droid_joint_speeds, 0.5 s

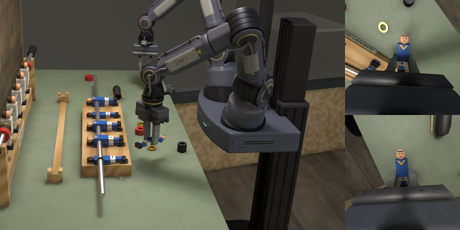R joints 39 17 4 108 -25 46 -103, 348 -450 84, 0 -1 -100, 99 -13 0, 29. L joints 42 29 41 110 -48 57 -120, 415 289 83, 0 0 -100, -55 83 0, 29. Torso joints 538. Base. Camera 638 1759 779, -18 -91 -38, -98 17 6

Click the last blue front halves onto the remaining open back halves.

[-0.77, 0.03, 0.07, 0.00, -0.08, 0.25, 1.67, 0.99, -0.21, -0.03, -0.19, -0.41, 0.24, 0.24, 1.16, 1.00, -0.002, 0.000, 0.000, 0.000]
